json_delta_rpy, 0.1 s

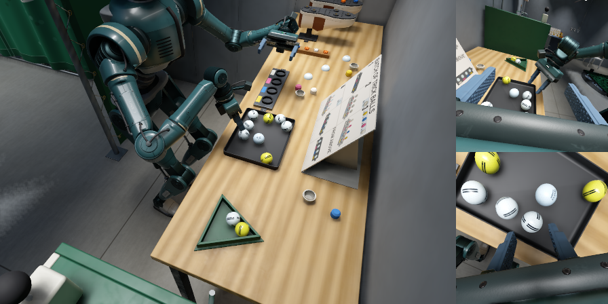R 430 -108 83, 36 11 -93, 65 -75 16, 51. L 480 130 249, 0 -100 -7, -100 -1 3, 110. Base. Camera 690 -840 794, -25 61 -75, 92 38 0

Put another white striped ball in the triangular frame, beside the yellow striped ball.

{"right": {"position": {"x": 1.0, "y": 0.5, "z": -5.0}}}
